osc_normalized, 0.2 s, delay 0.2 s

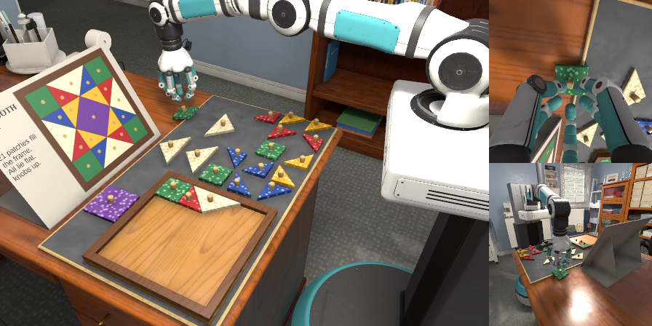R 754 -227 79, -10 2 -100, -57 82 7, 28, tips 0 -22 146, 21 -7 147, 13 18 146, -13 17 147, -20 -7 147. Base. Camera 241 770 704, 23 -74 -63, -95 -30 1

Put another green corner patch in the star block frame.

[-0.006, -0.002, -0.116, 0.000, 0.000, 0.000, 0.73, 0.000, 0.026, 0.000, -0.035, 0.011, 0.001, -0.017, -0.023, 0.000, 0.018, -0.031, 0.000, 0.032, 0.012, 0.000, 0.000, 0.000, 0.000]
